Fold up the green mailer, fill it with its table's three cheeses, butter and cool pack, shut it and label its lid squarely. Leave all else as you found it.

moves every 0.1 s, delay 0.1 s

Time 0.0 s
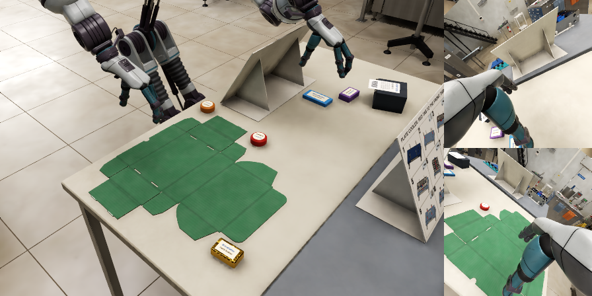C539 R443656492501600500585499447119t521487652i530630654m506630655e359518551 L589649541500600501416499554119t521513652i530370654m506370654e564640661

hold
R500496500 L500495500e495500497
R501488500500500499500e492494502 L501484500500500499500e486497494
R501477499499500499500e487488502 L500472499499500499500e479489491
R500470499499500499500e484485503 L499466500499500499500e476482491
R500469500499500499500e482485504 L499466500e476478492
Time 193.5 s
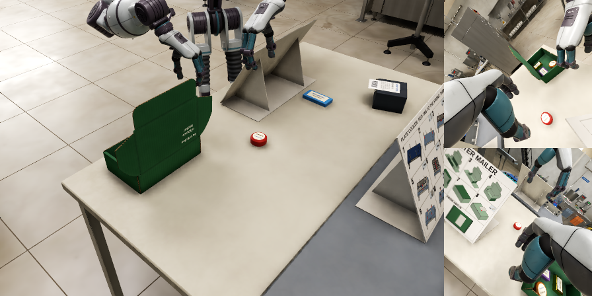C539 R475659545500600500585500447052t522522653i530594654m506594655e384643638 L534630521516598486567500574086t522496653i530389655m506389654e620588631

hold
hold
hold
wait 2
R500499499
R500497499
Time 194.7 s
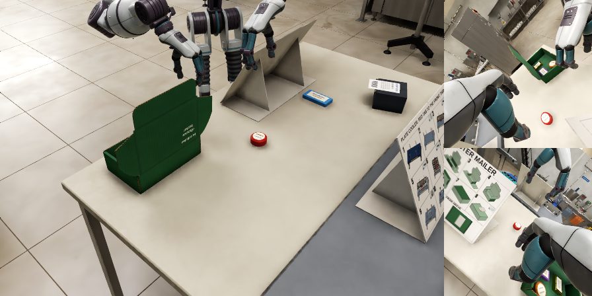C539 R475658545500600500584500446052t522522653i530594654m506594655e384643638 L534631521516598486567500574086t522496653i530389655m506389654e620588631

R518503489t500495501i500505501m500505500 L515508511
R537509478t500492500i500508500m500508500 L532519523501500501500t500491500i499506500m500503500
R549512471t500490500i500510500m500510500 L544527531502501503500t500497500i500502500
R552513470t500491500i500509500m500509500 L547530532502501503500t500494500i500504500
R551512470i500506500 L545528532502501503500t500502500i500499500e533510540
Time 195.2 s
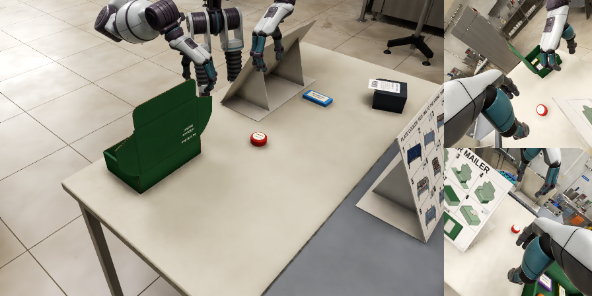C539 R486661537500600501584500446069t521514653i530602655m506603655e395645630 L544637529514598487567500574076t522490653i530394655m506392654e629592640

R549513471 L542528532503500502500e531507540
R548513471 L541528532503500502500e528507541
R549513471498500500500 L542529532502501502500e525508541
R550513470 L544529531502501502500e524506542
R551513470 L544529532503501502500e522505541
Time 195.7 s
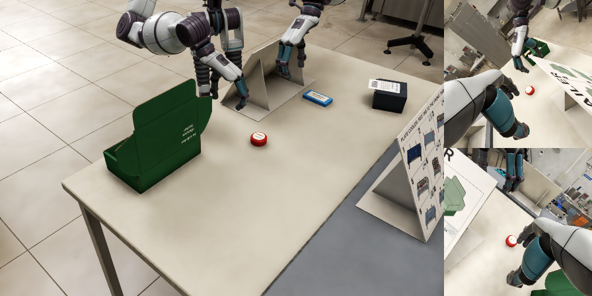C539 R511668521500600501584500446080t521508654i530608655m506608655e419646616 L566652545511599490568500573078t521491653i530393655m506392654e645597661

R550513471 L543529532503500502500e520504540
R547512472 L543528531502500502500e518502540
R531508481 L542528531502500502500e516501540
R513503492 L543528532502501502500e514500538
L542529533503501502500e512500537
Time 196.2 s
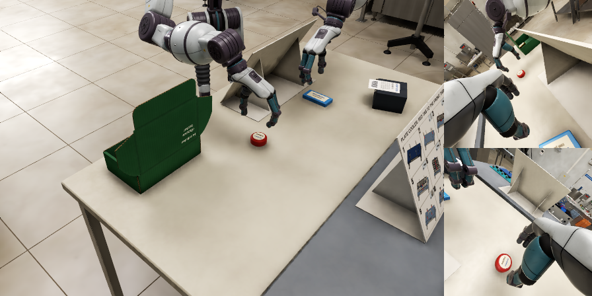C539 R535674507500600500585501447080t521508654i530608655m506608655e443641605 L591668562507600493569500573078t521491653i530393655m506392654e657599686

L540526531502500502500e510500533
L527516520501500502500e506499522
L512509508501500501500
hold
hold
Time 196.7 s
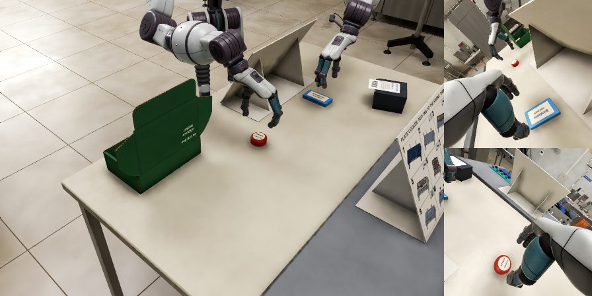C539 R535674507500600499584500446080t521508654i530608655m506608655e443641606 L605677572504600496569501572078t521491653i530393655m506392654e660599695

hold
hold
R501500501 L500499501
R500502501 L499499500
hold
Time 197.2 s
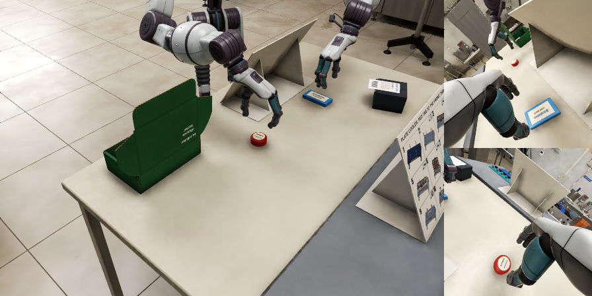C539 R535674507500600499584500446080t521508654i530608655m506608655e443641606 L605677572504600496569500572078t521491653i530393655m506392654e660599695

hold
hold
hold
R502515502500501500500t500501500i500499500m500499500 L497514504t500499500i500501500
R503530504500503500500t500503500 L494528506m500501500
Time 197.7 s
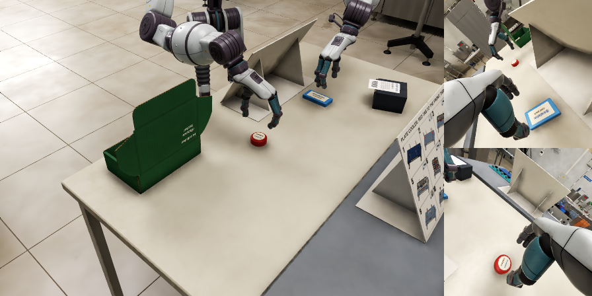C539 R535675507500600499584500446080t521508654i530608655m506608655e443642607 L605677572504600496569500572078t521491653i530393655m506392654e660599695

R503540505501503500500t500501500i500500499 L493538507
R503535502500503499500i500499500 L495534503
R502532500t500499500 L498531502
R500532502 L498530502
R500523501 L499523501
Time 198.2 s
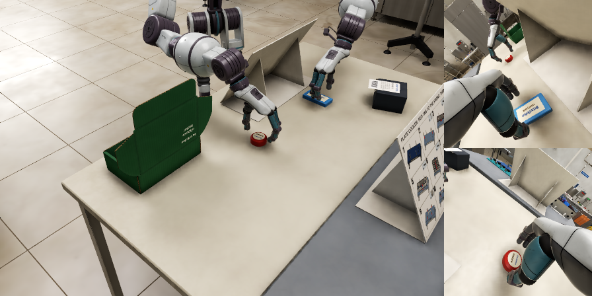C539 R536693508501600500582500443078t521509654i530607655m506607655e445647611 L602694575504600496569500572077t522491653i530394655m506393654e657607695

R500515500 L500515500e498503497
R500508500 L501508501
hold
hold
hold
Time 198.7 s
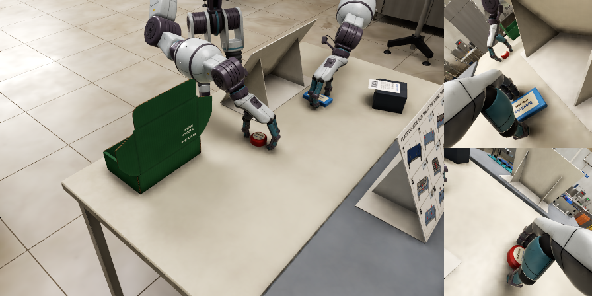C539 R536698508501600500582499443078t521509653i530607655m506607654e446647612 L602700575504600496569500572077t521491653i530394655m506393654e656608694

hold
Ri500501499
R500502501t500502500i500498500m500497500 L500499499t500497500i500504500m500503500
R500500501t500503500i500499500m500498500 L500497499t500496500i500503500m500501500
R500498500t501512499i500493500m500495499 L500496499t501487500i500508500m500504500
Rt502520498i500488499m500493499 Lt501479498i500513499m500507499
Rt501522498i500486499m500491499 Lt501479498i500514499m500509499
Rt501518498i500487499m500490500 Lt499507500i500499500m500501500
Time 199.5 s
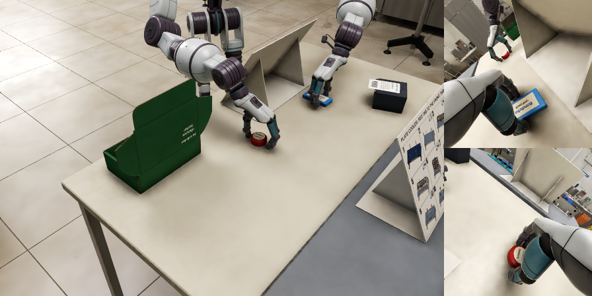C539 R536698508501600500582499443060t522520653i530600654m506602654e445648612 L602699575504600496569500572058t522478653i530403654m506398654e657608694

Rt501515498i500486499m500490500 Lt500504501i500500501m500499501
Rt501516497i500484498m500491499 Lt500494499i500505499m500502500
Rt501518497m500492499 L500500500t501483498i500511499m500505500
Rt502519496i499485498 Lt502479496i500514498m500507499
hold
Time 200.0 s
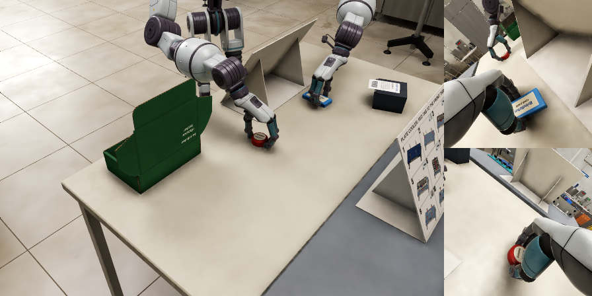C539 R536697508501600500582499443050t522525653i530595655m506595654e446647612 L602699575504600496569500572052t521476653i530405654m506402654e657608694

Lt502480497i499515498m500507499
hold
R500499500 L500499500t502480496
R500498500 L500498500
R500497500 L500497500
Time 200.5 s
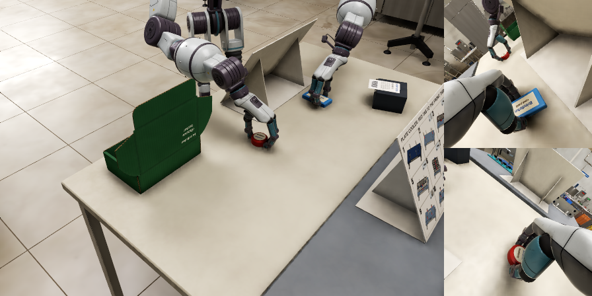C539 R536697508501600500582499443050t522525653i530595655m505594654e446647612 L602698575504600496569500572051t521476653i529405655m506403654e657608694

R500495500 L500494500
R499492501 L500491500
R499482500 L500481500
R500469500 L500469501
R500468500 L499468500
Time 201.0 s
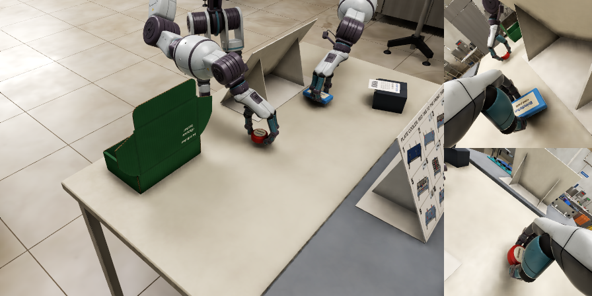C539 R536692508501600500582499443050t522525653i530595655m505594654e445647611 L602693575504600496569500572051t521475653i529405655m506403654e658606695

R499482501 L500483501
hold
L500501500
R501498498
hold
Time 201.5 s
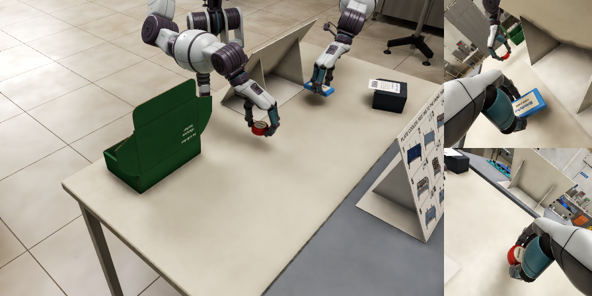C539 R536685508501600500582499443050t522525653i530595655m505594654e444645610 L602686575504600496569500572051t521475653i529405655m506403654e659603696

hold
hold
L500500500
hold
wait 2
R488484508500496500500 L501479498500503500500
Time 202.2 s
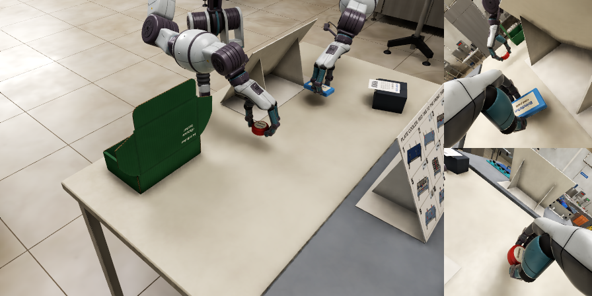C539 R536685508501600500582499443050t522525653i530595655m505594654e444645610 L602686575504600496569500572051t521475653i529405655m506403654e659603696

R476470517500493500500 L501458495500506500500
R465467527500490500500 L498443494500509500500e506478494
R461480538501487500500 L491446498501511500500e505480491
R459489542501486500500 L489448499501513500500e504482490
R461489542501486500500 L488448499501513500500
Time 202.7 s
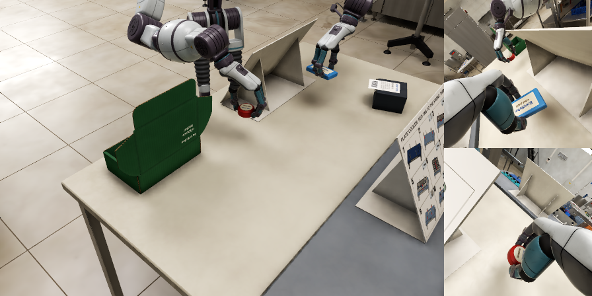C539 R522674521501600499590499456050t522525653i530595655m505594654e429646613 L600665573503600495578500562051t522475653i529405655m506403654e661596694

R461488542502486500500 L489446498500513500500
R461489543502486501500 L489447499500512500500
R460490543502486501500e458497519 L488448499501512500500
R462489540502486500500 L487447499501513500500
R475494526502491500500 L487447499501513500500t500480496i500515497e498481480
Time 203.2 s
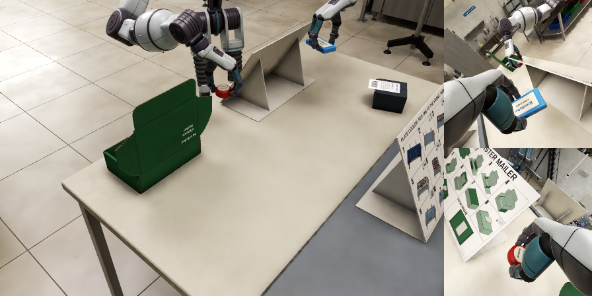C539 R501667545500600498598499482050t522525653i530595655m505594654e402646626 L594635573503600494591500541051t522475653i529405655m506403654e661587686

R490498510 L488451499501512500500e498482481
L493468499501508500500
L498488499
hold
hold
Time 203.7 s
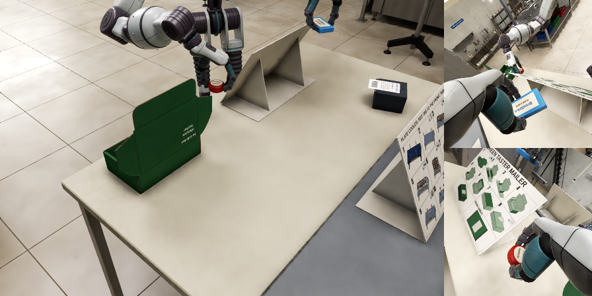C539 R499667548500600500599500485050t522525653i530595655m505594654e399645627 L591622572502600495595500530051t520475653i530405654m506403654e661582681

hold
hold
hold
R499501500 L500500499
L500500499
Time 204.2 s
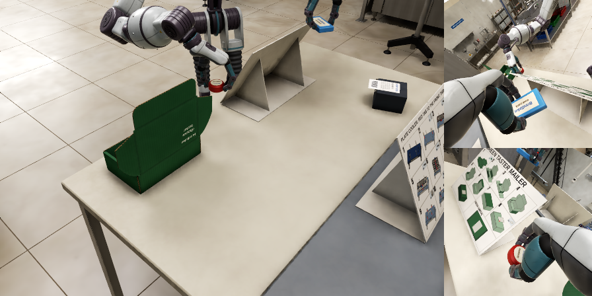C539 R498667548500600500599500485050t522525653i530595655m505594654e399645627 L591622573502600495595500530051t520475653i530405654m506403654e660582681

hold
R500499500 Lt502480496
hold
hold
B500499501
B500497501
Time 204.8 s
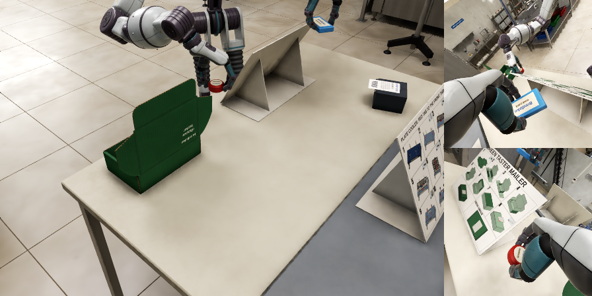C539 R498667548500600500599500485050t522525653i530595655m505594654e399645627 L591622572502600495595500530051t521476653i530405654m506403654e660582681

B500494502
B500492502
B500491503
B500490504
B501488505
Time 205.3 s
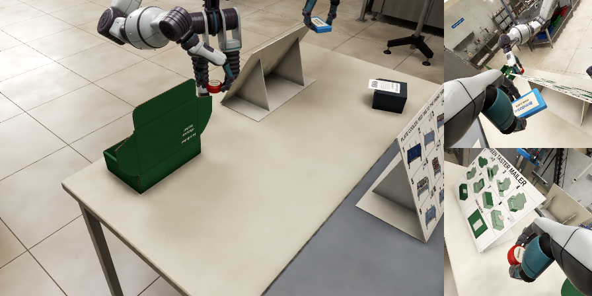C539 R496667547500600500599500486050t522525653i530595655m505594654e396645625 L588622572502600495595500531051t521476653i530405654m506403654e657582681

B501486505
B500484505
Rt501520496m501493498 B500482506
B500480507
B501479508
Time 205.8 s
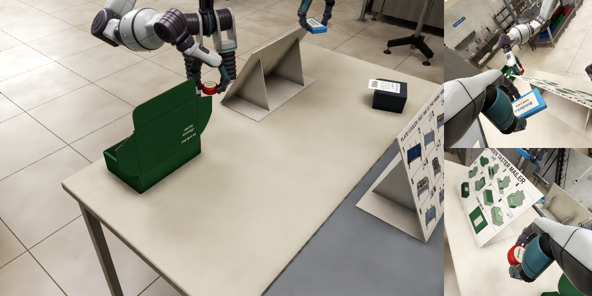C539 R492667544500600500599500488050t522525653i530595655m506594654e390645620 L583622571502600495594500533051t521476653i530405654m506403654e649582681

B501478508
B501476508
B500474509
B500473510
Lt503480496m500507498 B501472510
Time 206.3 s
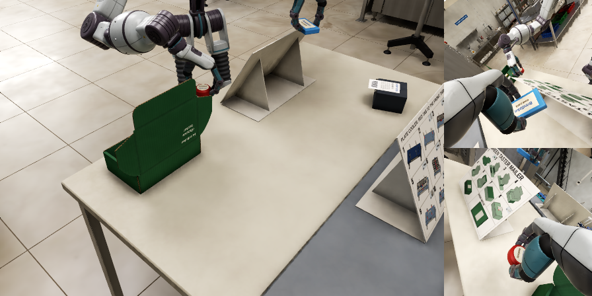C539 R486667540500600500600500491050t522525653i530595655m506594654e383645614 L577622570502600495593500536051t521476653i530405654m506403654e641582682

B501470510
B501469511
B501468511
B501467512
B501465512
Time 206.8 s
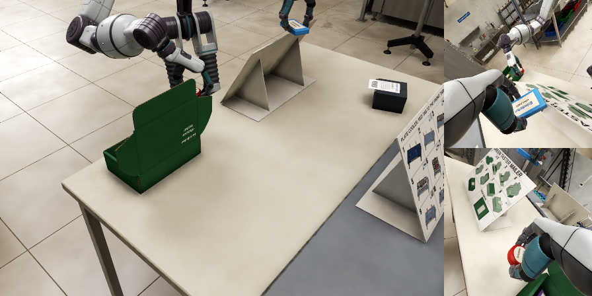C539 R477667533500600500600500495050t522525653i530595655m506594654e370645602 L566622567502600495592500540051t522476653i530406654m506404654e624582682

B501464513
B501463513
B501462513
B501461513
B501461514
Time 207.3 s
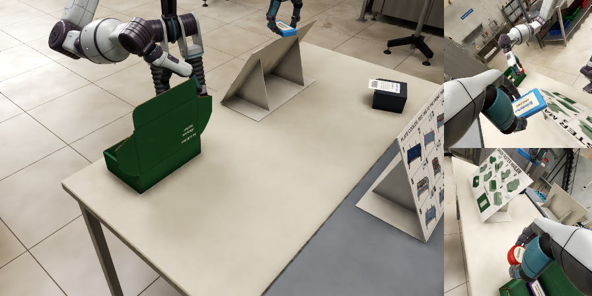C539 R468667527500600500600500499050t522525653i530595655m506594654e360645592 L556622564503600495590500543051t522476653i530406654m506404654e611582681

B501460514
B502459515
B502458515
B501458515
B501458514
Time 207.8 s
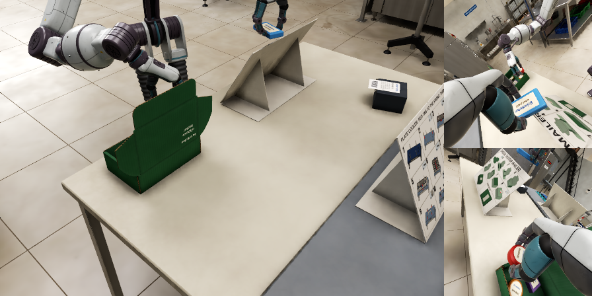C539 R458667518500600500600500504050t522525653i530595655m506594654e346645577 L544622560503600495588500548051t522476653i530406654m506404654e593582680

B501457515
B502457515
B501457515
B501457515
B501456516
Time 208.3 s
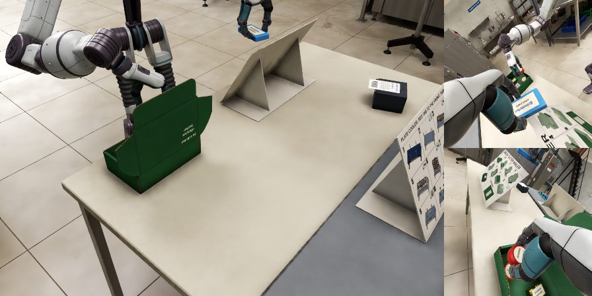C539 R446667507500600500599500510050t522525653i530595655m506594654e330645559 L530622554503600495585500553051t522476653i530406654m506404654e570582676

Lt500479496m500506499 B502456516
B502456515
B502457515
B501457515
B501458515
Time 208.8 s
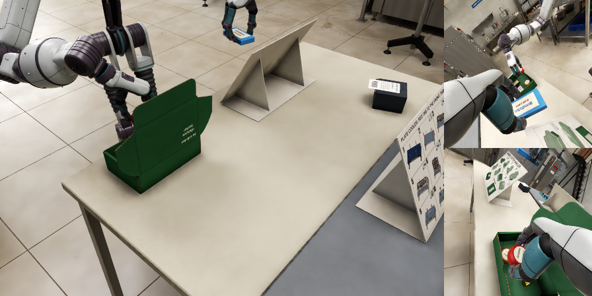C539 R437667497500600500599500515050t522525653i530595655m506594654e320645545 L518622548503600496582500557051t521476653i530406654m506404654e554582673

B501458515
B501458515
B501458514
B501459514
B502460514
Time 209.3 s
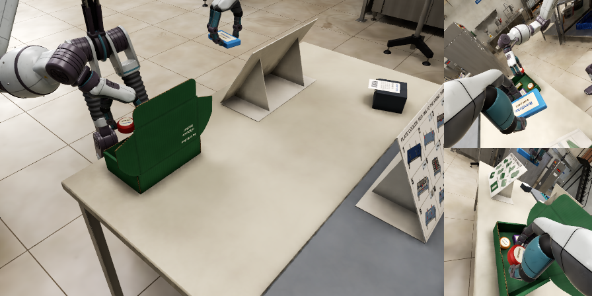C539 R428667487500600500598500520050t522525653i530595655m506594654e309645528 L506622542504600496579500562051t521476653i530406654m506404654e536582668

B502461514
B501462513
B501463513
B501464513
B501465513
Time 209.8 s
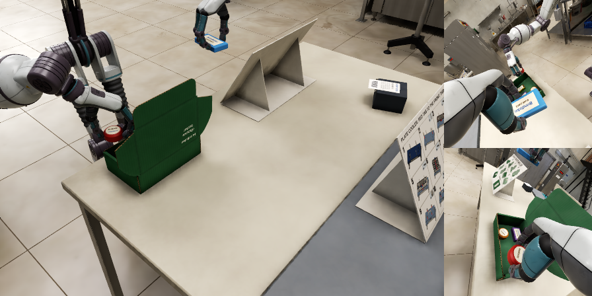C539 R420667476500600500597500525050t522525653i530595655m506594654e298645509 L495622535504600496575500566051t521476653i530406654m506404654e516582662

B501466512
B501467511
B501468511
B501469511
Lt502479496i500514498 B501471511
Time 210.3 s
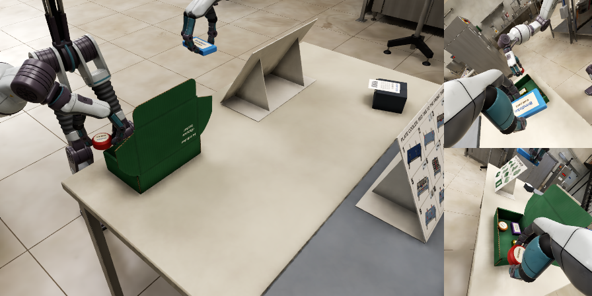C539 R415667468500600500596500529050t522525653i530595655m506594654e292645497 L487622530504600496573500568051t521476653i530406654m506404654e505582658

B501472510
B500474509
B500475508
B500477508
B501478508
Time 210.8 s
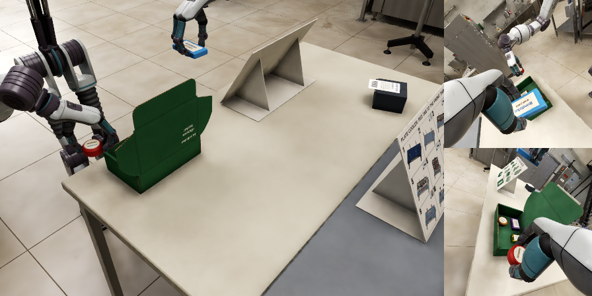C539 R409667460500600500595500533050t522525653i530595655m506594654e285645484 L480622524504600496570500571051t521476653i530405655m506404654e491582653

B501480507
B501481507
B500483506
B500485505
B500487504
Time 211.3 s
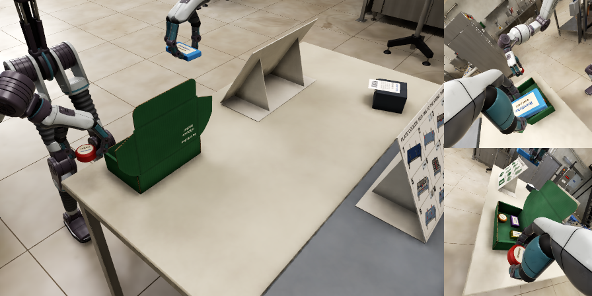C539 R407667455500600500594500535050t522525653i530595655m506594654e282645477 L476622521504600496569500573051t521476653i530405655m506404654e485582650

B500488504
B500490504
B501492503
B501494502
B500496501
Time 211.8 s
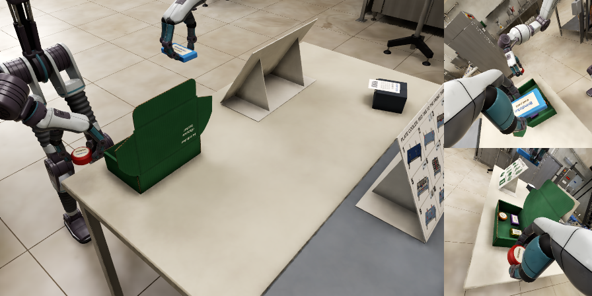C539 R405667452500600500593500536050t522525653i530595655m506594654e280645471 L473622519504600496568500573051t521476653i530405655m506404654e480582647

B500498501
hold
hold
hold
Rt502520496
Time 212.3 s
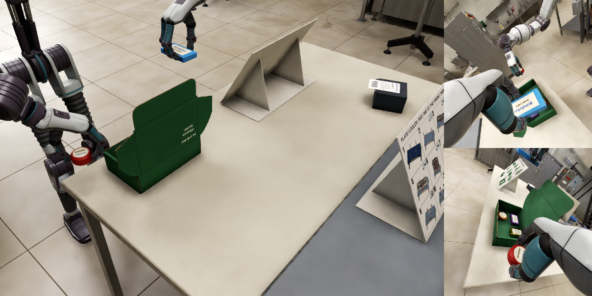C539 R405667452500600500593500536050t522525653i530595655m506594654e279645471 L473622519504600496568500574051t521476653i530405655m506404654e480582647

hold
hold
R513502515500494500500 L501519501
R527506530500487500500 L502539501
R536509539500483500500 L503552502
R537506538500483500500 L504549502e496517504
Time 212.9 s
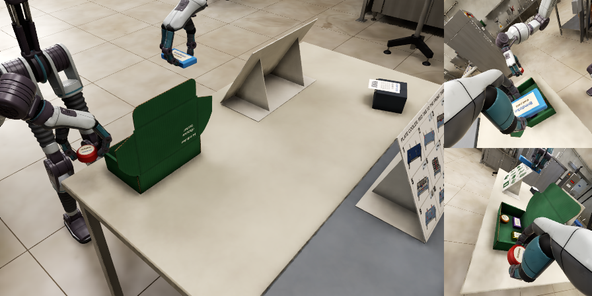C539 R409668457500600500590500544050t522525653i530595655m506594654e285646471 L473629519504600497568499574051t521476653i530405655m506404654e479585648

R536505538500484500500 L503547502e495515503
R533507538500484500500 L501548502500499500500t503479496e495516502
R533506537500484500500 L501547502e494518501
R531507535500485500500 L501549502e494519500
R522503523500490500500 L503549502e494519499
